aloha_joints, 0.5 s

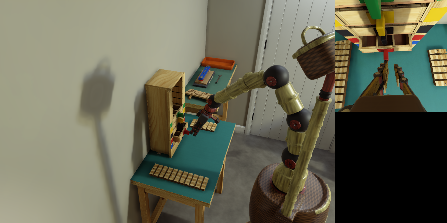R joints 4 7 22 105 23 24 -40, 640 1 141, 39 13 -91, 29 -96 -1, 19. Torso joints 70. Base. Camera -131 1192 1268, 53 -64 -56, -78 -62 -3
[0.070, 0.129, 0.389, 1.834, 0.395, 0.415, -0.694, 0.14, 0.070, 0.000, 0.000, 0.000]

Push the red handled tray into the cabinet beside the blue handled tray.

[0.043, 0.206, 0.365, 1.747, 0.352, 0.435, -0.625, 0.14, 0.070, 0.000, 0.000, 0.000]
